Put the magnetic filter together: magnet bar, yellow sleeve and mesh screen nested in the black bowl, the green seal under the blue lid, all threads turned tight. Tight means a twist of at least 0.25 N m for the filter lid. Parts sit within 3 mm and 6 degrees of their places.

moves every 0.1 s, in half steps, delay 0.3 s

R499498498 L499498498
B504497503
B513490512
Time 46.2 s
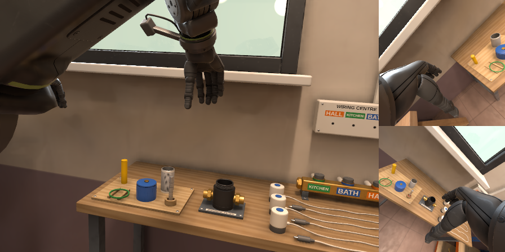C512 R504515390500600500535500594081t513490603i518589604m503590605r489590602l476588586e511463294 L403531445500600500465500406081t513510603i518411604m503410605r489410602l476412586e321481404

L500500500 B525480524
B536471535
R509506505 B544465541
B547463543
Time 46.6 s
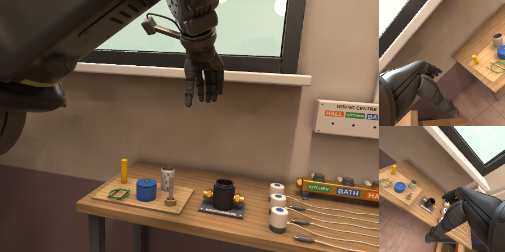C512 R505514396501600500531500595081t513490603i518589604m503590605r489590602l476588586e516463302 L402530448500600500468500405081t513510603i518411604m503410605r489410602l476412586e323481405

B545465541
B538471536
B527479526
B514488514
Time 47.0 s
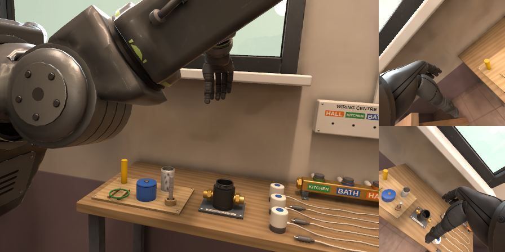C512 R515516423500600500520500598081t513490603i518589604m503590605r489590602l476588586e536463329 L407531462500600500480499402081t513510603i518411604m503410605r489410602l476412586e331481408

hold
hold
hold
hold
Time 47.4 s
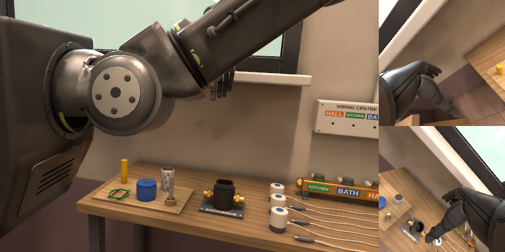C512 R516515434500600500515500599081t513490603i518589604m503590605r489590602l476588586e542463341 L406531467500600500485500401081t513510603i518411604m503410605r489410602l476412586e334481409

hold
hold
hold
hold
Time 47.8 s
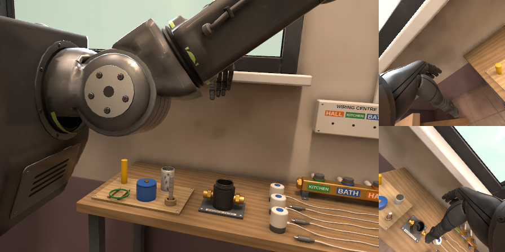C512 R516515433500600500515500599081t513490603i518589604m503590605r489590602l476588586e542463341 L406531467500600500485500401081t513510603i518411604m503410605r489410602l476412586e334481410

hold
hold
hold
hold
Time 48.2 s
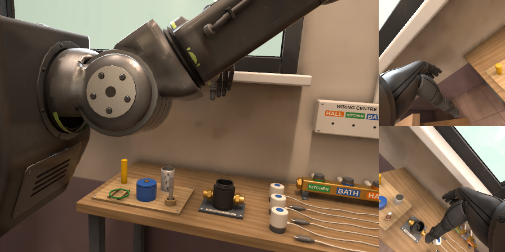C512 R516515433500600500515500599081t513490603i518589604m503590605r489590602l476588586e542463341 L406531467500600500485500401081t513510603i518411604m503410605r489410602l476412586e334481410

Ri501500500r500491501l500498501
Rm501500500r500464495l502480506
Ri502500500m502500500r502447473l505455497
Rr502458456l506449473
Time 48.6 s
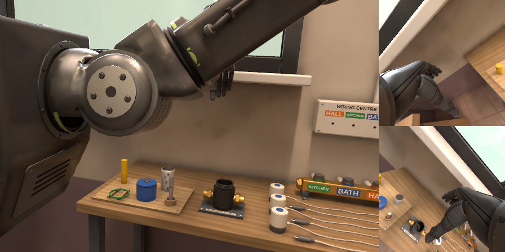C512 R516515433500600500515500599081t513490603i518589604m503590605r489588603l476587586e542463341 L406531467500600500485500401081t513510603i518411604m503410605r489410602l476412586e334481410

Rl503469461
Rl502491469
Rl500500489
Ri500499500r500501496l501501496
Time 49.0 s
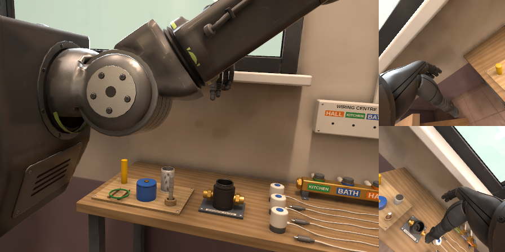C512 R516515433500600500515500599081t513490603i520589604m505590605r491533563l482532564e542463341 L406531467500600500485500401081t513510603i518411604m503410605r489410602l476412586e334481410

R504510489500492500500t500506501i500491501m500494500
R509530476500482500500t500511501i500486501m500488500
R518554459500472500500t500512501i500487500m500488500l500500499
R527576444500468500500t500512500i500488500m500488500
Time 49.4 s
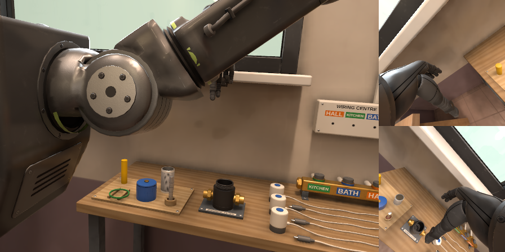C512 R516516433500600500514500599081t513491604i520585605m505588605r491534557l482533551e543463340 L406531467500600500485500401081t513510603i518411604m503410605r489410602l476412586e334481410

R533592432500470500500t500512500i500488500m500488500
R533602428500472500500t500512500i500495500m500488500e550632431
R528612426500476500500t500505500i500495500m500495500e525590429
R517620431500482500500t500504500i500497500m500495500
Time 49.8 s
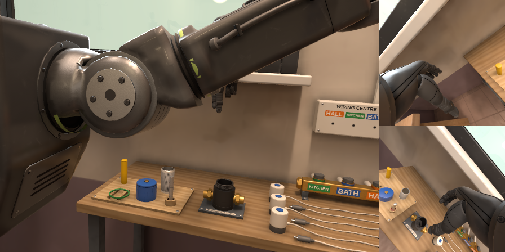C512 R520526426500600500499500600051t513507605i520568605m505572605r491534556l482533550e551477333 L406531467500600500485500401081t513510603i518411604m503410605r489410602l476412586e334481410

R497624444t500503500
R464620475497498499500t500499500m500499500
R432606511497504499500t501510498i500494499m500495498r500500499l500500499
R410580548498512501500t500501500i500499500m500499500l501500500e522752596
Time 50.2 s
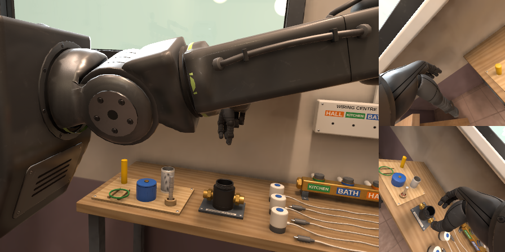C512 R524544415500600501488499599037t513514605i520563605m505564605r491534556l482533550e553487323 L406531467500600500485500401081t513510603i518411604m503410605r489410602l476412586e334481410

R400554570500522500500t500509499i500496500m500496500l501500500e489784626
R392534580502528499500t499498501i500503501m500502501l500500501e457738652
R386524583502530499500e449632666
R388522578501532497500i500503500e458528667
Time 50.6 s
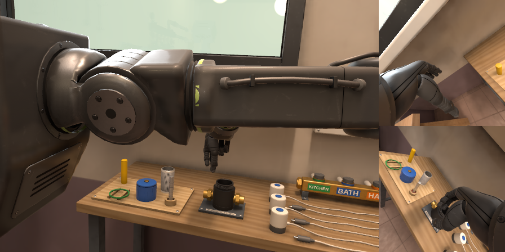C512 R513560420499600499493501600030t513518604i520560605m505561605r491534555l483533550e557517334 L406531467500600500485500401081t513510603i518411604m503410605r489410602l476412586e334481410

R404524568501532497500t500498500e470456650
R433530550501534497500e475426624
R461532531502534499500e481426588
R484524514502526499500e488448552
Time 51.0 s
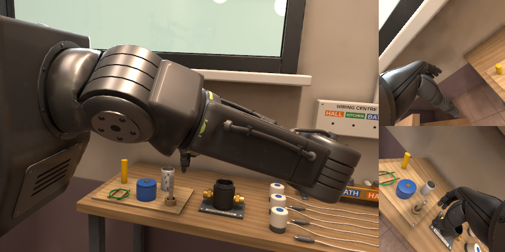C512 R495564432499600499510501600034t512517605i520563605m505563605r491534555l482533550e550531360 L406531467500600500485500401081t513510603i518411604m503410605r489410602l476412586e334481410

hold
hold
hold
R499500498
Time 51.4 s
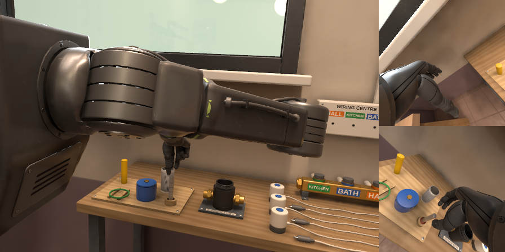C512 R490568437500600500525500597034t512516605i520563605m505563605r491534555l482533550e548522371 L406531467500600500485500401081t513510603i518411604m503410605r489410602l476412586e334481410

Rt500501500i500499500m500499500
R499512498t500506500i500495500m500495500
R499530498e496498506
R499542498t500505500i500495500m500495500e498500505
R499544498t500505500i500495500m500495500
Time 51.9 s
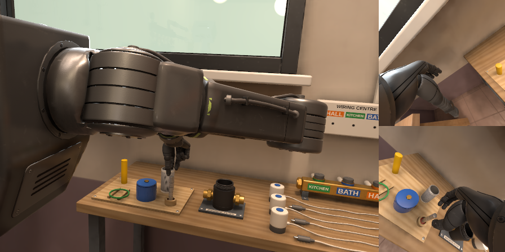C512 R490569437500600500526500597031t512518605i520561605m505561605r491534555l482533550e547522371 L406531467500600500485500401081t513510603i518411604m503410605r489410602l476412586e334481410

R499532498500498500500t500504500i500495500m500495500
Rt500504500i500494500m500495500
Rt500505500i500494500m500495500
Rt500505500i500494500m500495500
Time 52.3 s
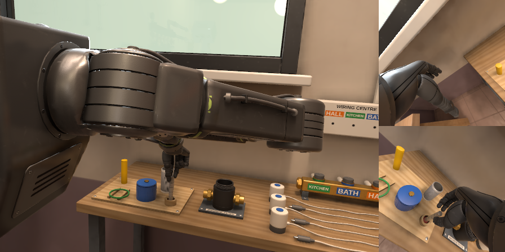C512 R490576437500600500525500597018t513524605i520554606m505554605r491534555l482533550e547522372 L406531467500600500485500401081t513510603i518411604m503410605r489410602l476412586e334481410

Rt500505500i500494500m500495500
Rt500502500i500494500
Rt500502499i500497499m500498499
Rt500507498m500497498r500500499l500500499
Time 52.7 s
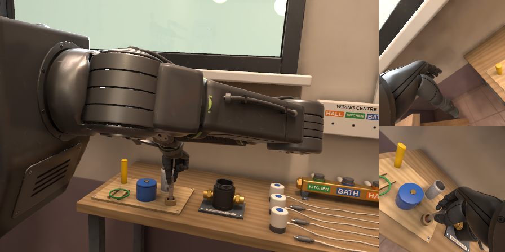C512 R490577437500600500525500597007t513529605i520547606m505549606r491534555l482533550e547522371 L406531467500600500485500401081t513510603i518411604m503410605r489410602l476412586e334481410

Rt501510497i499499499m500496498r500500497l501500498
Rt500508497
Rt500506498l501500498
Rt500505499r500500498l500500498
